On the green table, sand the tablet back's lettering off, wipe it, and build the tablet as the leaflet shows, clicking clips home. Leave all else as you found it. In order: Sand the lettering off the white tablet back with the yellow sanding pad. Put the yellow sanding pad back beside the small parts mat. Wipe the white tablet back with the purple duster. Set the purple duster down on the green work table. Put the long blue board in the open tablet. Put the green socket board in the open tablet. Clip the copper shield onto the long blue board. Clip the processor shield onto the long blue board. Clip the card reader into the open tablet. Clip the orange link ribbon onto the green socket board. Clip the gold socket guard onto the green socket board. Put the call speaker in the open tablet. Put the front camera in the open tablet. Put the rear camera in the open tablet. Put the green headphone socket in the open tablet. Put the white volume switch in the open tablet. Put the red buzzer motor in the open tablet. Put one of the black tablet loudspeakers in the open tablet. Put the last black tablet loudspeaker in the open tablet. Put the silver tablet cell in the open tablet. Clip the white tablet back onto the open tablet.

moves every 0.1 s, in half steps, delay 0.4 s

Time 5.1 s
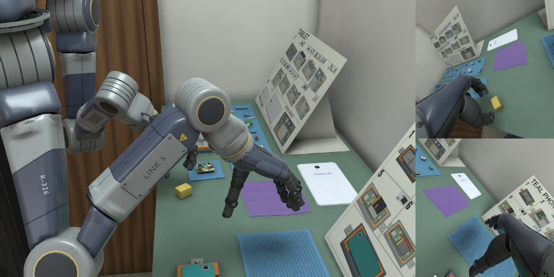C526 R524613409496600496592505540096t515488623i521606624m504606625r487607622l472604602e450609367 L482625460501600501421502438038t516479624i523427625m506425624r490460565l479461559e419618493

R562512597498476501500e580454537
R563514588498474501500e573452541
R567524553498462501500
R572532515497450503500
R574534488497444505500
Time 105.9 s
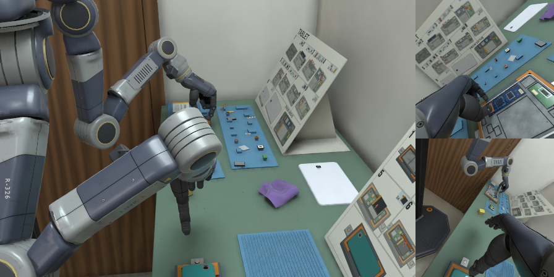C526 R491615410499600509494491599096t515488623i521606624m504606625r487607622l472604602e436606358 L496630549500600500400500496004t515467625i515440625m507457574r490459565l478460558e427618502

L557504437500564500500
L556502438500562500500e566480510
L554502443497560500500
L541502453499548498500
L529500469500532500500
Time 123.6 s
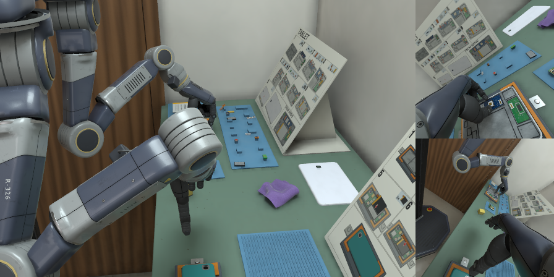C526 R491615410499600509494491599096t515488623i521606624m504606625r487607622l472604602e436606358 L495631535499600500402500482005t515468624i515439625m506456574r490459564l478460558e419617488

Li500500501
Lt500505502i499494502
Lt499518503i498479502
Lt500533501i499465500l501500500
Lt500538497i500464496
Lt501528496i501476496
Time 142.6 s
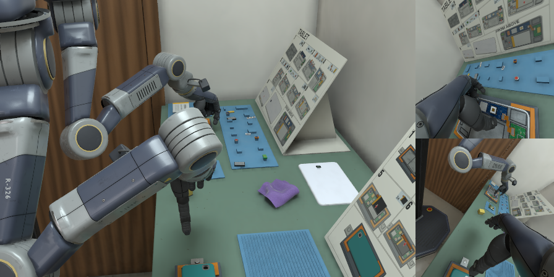C526 R491615410499600509494491599096t515488623i521606624m504606625r487607622l472604602e436606359 L498633540501600501430502429040t515493624i515418625m506457574r490460566l478460559e429610469

L510498531500512500500t500490500i500505500e476490603
L513496531500512500500t500495500i500501500e494488568
L512496534499512498500t500496499i500506499m500500499r500500499l501500499e501490551
L522498557499522498500t500496500i500502500m500499500r500500501l500501500e502478581
L534498591500534500500t500497499i500503499r500499500
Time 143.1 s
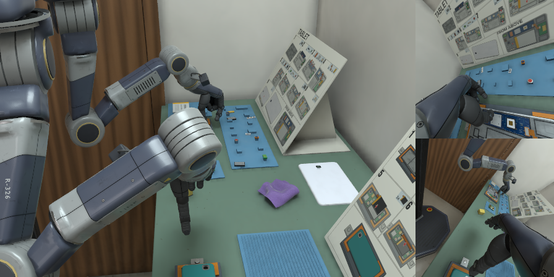C526 R490615410499600509494491599096t515488623i521606624m504606625r487607622l472604602e436607358 L501633550501600501421501439015t515476625i516436626m506457574r490460566l478460559e415618510

L541494609500540500500t499500500i500499500r500500501
L541492609500540500500t500499500i500501500
L534492588499534498500t500495499i500505499m500500498r500500499l501499499
L525494565500524497500t501492498i501508498m500500497r500500497l501499497
L512496537502514499500t500500501i500498501m500501500r499500500l501500500
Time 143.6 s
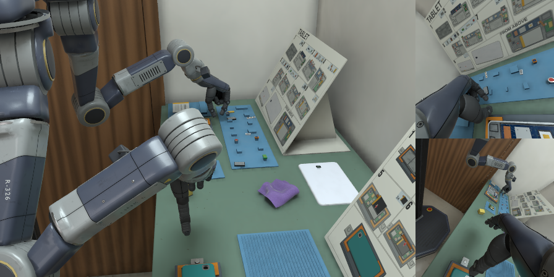C526 R491615410499600509494491599096t515488623i521606624m504606625r487607622l472604602e436607358 L507633565500600500411500455005t515468624i516441625m506456574r490460566l478461559e415611534

Lr500500501
Lm500500502l500500502
Ll500500501
hold
hold
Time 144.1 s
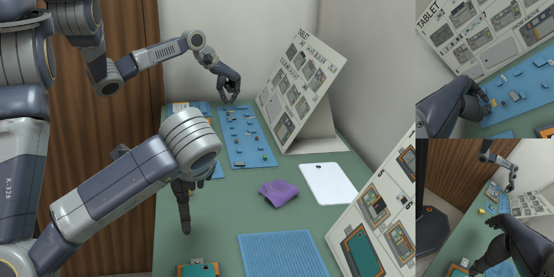C526 R491615410499600509494491599096t515488623i521606624m504606625r487607622l472604602e436607358 L516631586499600500402499481000t516463623i517446624m506456572r490460564l479461558e421599554

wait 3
L505520493500498500500e499502496
L510538490
L508538491
L503526495
L499512498
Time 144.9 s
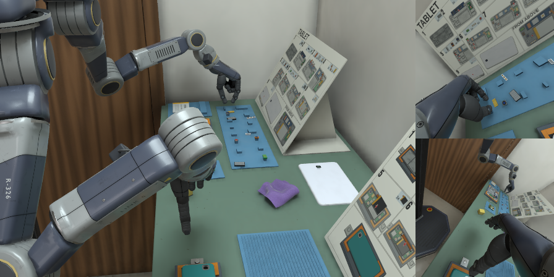C526 R491615410499600509494491599096t515488623i521606624m504606625r487607622l472604602e436607358 L516631586499600500402499481004t515467625i516440626m506456574r490460566l479461560e421599554

hold
Li499499500
Lt500500499
Lt500494500i500505500
hold
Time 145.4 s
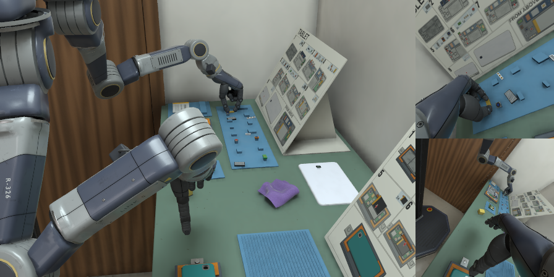C526 R491615410499600509494491599096t515488623i521606624m504606625r487607622l472604602e436606359 L518639585500600500402500480004t515467625i516441626m506456574r490460566l479461560e422600552

Li501506500
Lt500493499i501507499
Lt500493498i501507498
L499504498500500500500t501487496i502512496m500500497r500500498l500500498
Lt501481493i503518493r500500497l501500497
Lt502480492i504519492m500500497
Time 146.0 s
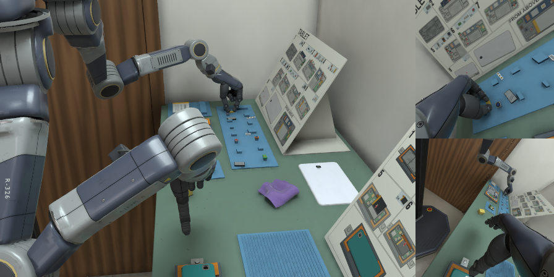C526 R490615410499600509494491599096t515488623i521606624m504606625r487607622l472604602e436606359 L518639585500600500402500480000t515464625i516443626m506456574r490460566l479461560e421600552

Lm500500497r500500497l501499497
Lm500500497r500500497
L497502500m500500497l500500498
L496486498m500500497r500500497l500500498
L496468498
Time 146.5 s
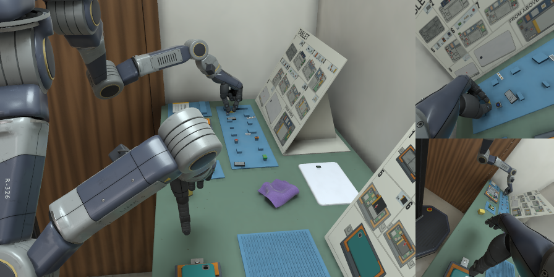C526 R490615410499600509494491599096t515488623i521606624m504606625r487607622l472604602e436606359 L518639585500600500402500480000t515463625i516445626m506456571r490460563l479461557e421600552

L496460495m500500497r500499497l500499498
L493462485
L480474460m500500497l500499498
L467486432500502500500m500499498r499499498e469524469
L456494406500504500500e462536451
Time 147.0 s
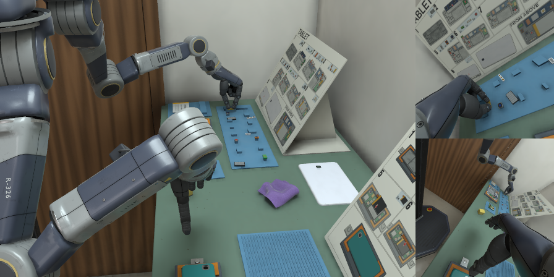C526 R491615410499600509494491599096t515488623i521606624m504606625r487607622l472604602e436606359 L517635584500600500402500480000t514463625i516445626m506456567r490460559l479460553e421600553

L450496393500504500500e464544431
L451498387498504501500m500500499r500498499l500499500e473550405
L452498392498504501500e490552378
L460498414498504501500
L471500436
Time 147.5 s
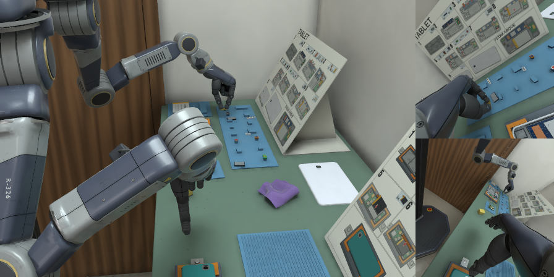C526 R491615410499600509494491599096t515488623i521606624m504606625r487607622l472604602e436607358 L510630568500600500402500482000t513463625i516445626m506455563r490458556l478459551e415605546

L475500448500504500500e524522392
L476498449e549514358
L476498442e559496339
L468502430500504503500e537476347
L464498428e505466377
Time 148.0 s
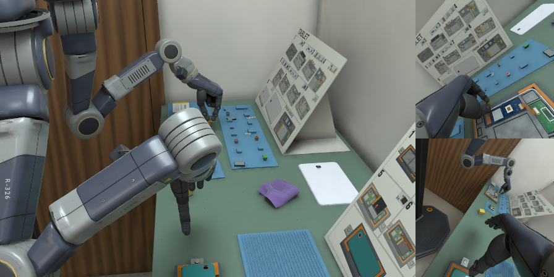C526 R491615410499600509494491599096t515488623i521606624m504606625r487607622l472604602e436606358 L500630544501600500401501484000t513463625i517445626m506455563r490457556l478458551e413616517

L463502427500504503500e472464404
L465504433e464460416
L475514454
L488526479
L496524495
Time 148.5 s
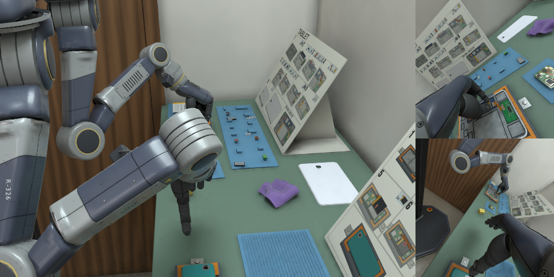C526 R491615410499600509494491599096t515488623i521606624m504606625r487607622l472604602e436606358 L492629527501600500401501487000t513463625i517445626m506455563r490457556l478458551e422614477

hold
hold
hold
hold
hold
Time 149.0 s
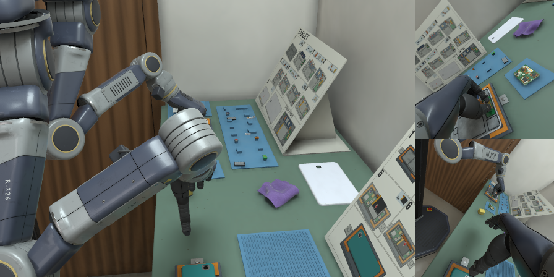C526 R491615410499600509494491599096t515488623i521606624m504606625r487607622l472604602e436607358 L488634518500600500401500488000t513463625i517445626m506455563r490457556l478458551e416606462

hold
L500500503
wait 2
L498500501
L498500501500498500500t503483495i502515494
L498502501500494500500t503486495i502513495
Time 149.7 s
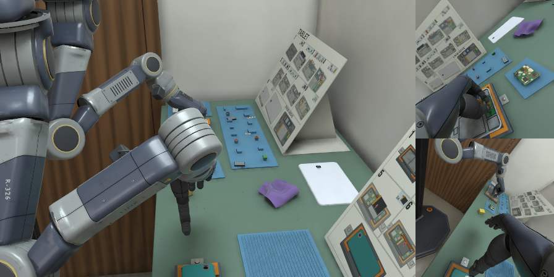C526 R491615410499600509494491599096t515488623i521606624m504606625r487607622l472604602e436607358 L488634518500600500401500488000t513463625i517445626m506455563r490457556l478458551e416606462

L498506501t503488496i502511496
L498508501500498500500t503489497i502509497
Lt503490497m500500501r500500501
Lt502491497i500508497m500500502r500501501l501501501
Lt502492498r500501502
Li501507498m500501502r500501502l501501502
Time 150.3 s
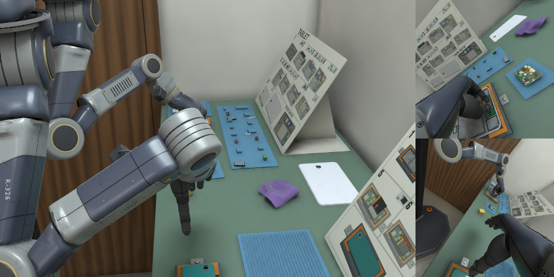C526 R491615410499600509494491599096t515488623i521606624m504606625r487607622l472604602e436607358 L488635518500600500401500485000t513463625i517445626m506455563r490457556l478458551e416605461

Lt502492498i501507498m500501502
Lr500500502
L498500501500498500500m500500502l500500501
L498506501t502493498
L498512501i501506498
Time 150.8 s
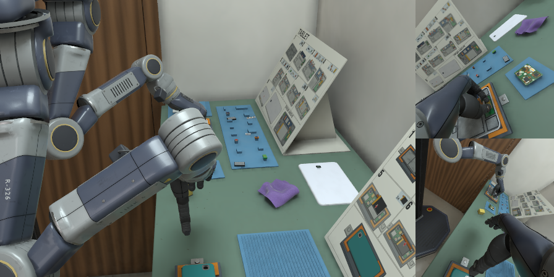C526 R491615410499600509494491599096t515488623i521606624m504606625r487607622l472604602e436607358 L488635518500600500401500485000t514463625i516445626m506456565r490458558l479459553e416605461

L498516501
L497520500r500501501
hold
L498518501498500501500
hold
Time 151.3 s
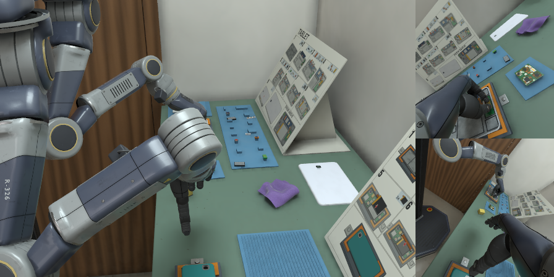C526 R490615410499600509494491599096t515488623i521606624m504606625r487607622l472604602e436606358 L489635518500600500401500484000t514463625i516445626m506456567r490458560l478459554e416604460

hold
L498510501m500500501l500501501
L498504501t502495499i501503499m500500502r500500501e506498498
L498502501t502500499i500498499m500500502r500501503l500500503
L498500501t501503499i499495499m500500505r500502503l500500503
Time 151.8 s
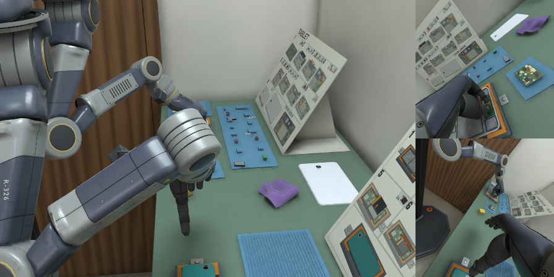C526 R490615410499600509494491599096t515488623i521606624m504606625r487607622l472604602e436607358 L489635518501600501401501483000t513463625i516445626m506456567r490459560l478459554e415604460

L497492500t501504499i499494499m500500505r500501503
L497482500i499495500m500501504r500500502l500500502
L498470501
L498466501i500499501r500499502
L498478501l501501501
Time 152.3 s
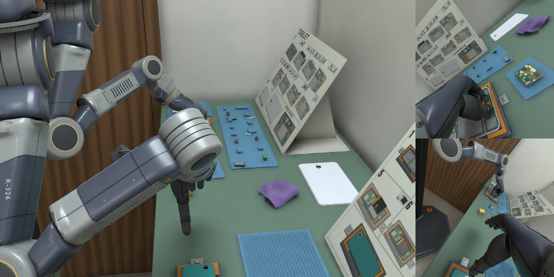C526 R491615410499600509494491599096t515488623i521606624m504606625r487607622l472604602e436607358 L489635518500600500401500484000t514465624i516443625m506456572r490461563l478460557e416604460

hold
hold
hold
Lt500504501i499494501
Lt500518503i499479502
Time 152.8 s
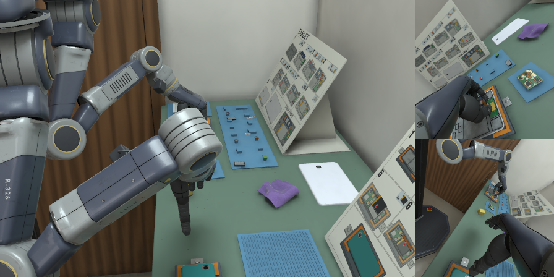C526 R491615410499600509494491599096t515488623i521606624m504606625r487607622l472604602e436606358 L489629518500600500401500484004t515467624i516439626m506457574r490460566l479461559e417606463

Lt500533501i499465500
Lt500538498i500464497
Lt500528496i500476496
hold
hold
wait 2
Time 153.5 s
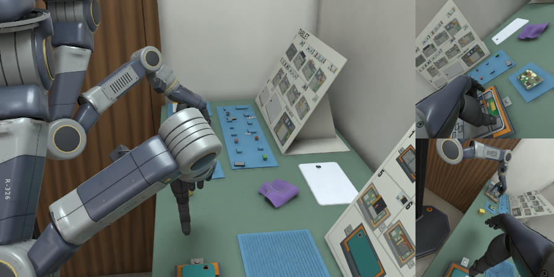C526 R491615410499600509494491599096t515488623i521606624m504606625r487607622l472604602e436606358 L489629518500600500401500484052t515498626i515405627m506457574r490460566l479461560e417606463

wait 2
L519502513500504500500t500489502i500505502
L542504525499508498500t500484501i500512502e524538566
L555508535499510498500t500484497e522546596
L560510538500512497500t500488492i500511496
L560510538500512497500t501488484i500509492
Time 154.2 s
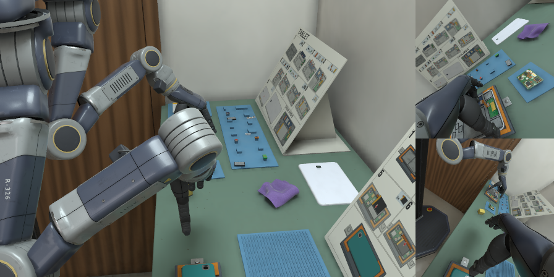C526 R491615410499600509494491599096t515488623i521606624m504606625r487607622l472604602e436606358 L489629518500600500401500484071t515512623i515395624m506457574r490460566l479461560e417606463

L554510533499512498500t501491486i501512484
L551510533499510498500t501489490i501511485e487498664
L552508532500510497500t501489496i502510490e512486618
L568508535499512496500t501489499i501510497e531478607
L580510543499514496500t501491500i501511500e542468608
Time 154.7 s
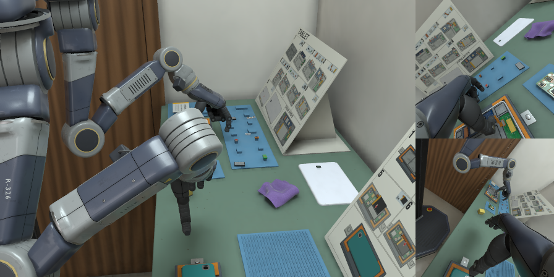C526 R491615410499600509494491599096t515488623i521606624m504606625r487607622l472604602e436606359 L503631527500600500400500493039t516489616i515413622m506457574r490460566l479461560e419618494

L572508539499514496500t499502500i500501500m500500499r500500499l500500499e542468585
L551504530499510496500t499507500i500501500m500499500r499500500l500500501
L528500515t500501500i500503500l500500501
L511498504
L500498500500500497500
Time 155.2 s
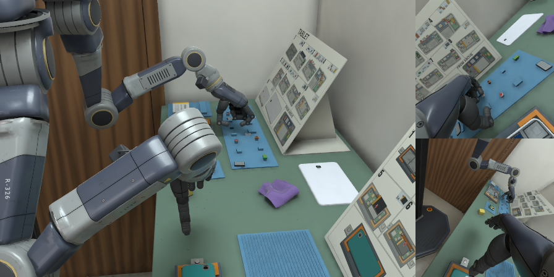C526 R491615410499600509494491599096t515488623i521606624m504606625r487607622l472604602e436606359 L520635537500600500400500504014t517473606i517431608m506457574r490460566l479461560e423613531

L499498498t501496500r501500500
Lt500499499i500502499r501500499l500500499
Lt500499500i500501500
Li500501500
Lt500498499i500502499m500500498r500500498l501500498
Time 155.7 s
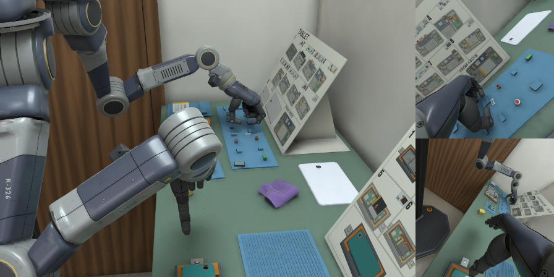C526 R491615410499600509494491599096t515488623i521606624m504606625r487607622l472604602e436607359 L528636542502600499400502509014t517474607i517435608m506456574r489460566l479461560e428609539

L497498497t500499500i500501500m500501500r500500501l501500500
Lt500499500i500499500m500500501l500500501
hold
Li500499500
L499506498
L503524495500502500500
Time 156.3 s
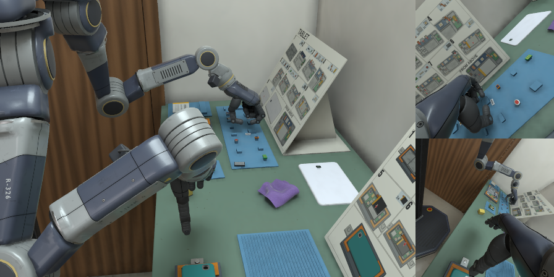C526 R491615410499600509494491599096t515488623i521606624m504606625r487607622l472604602e436607358 L528635541502600499400502509010t517471606i518436607m506457573r491460565l479461559e428610538

L505538491
L504536492
L500522497
L497508500
L497502500
hold
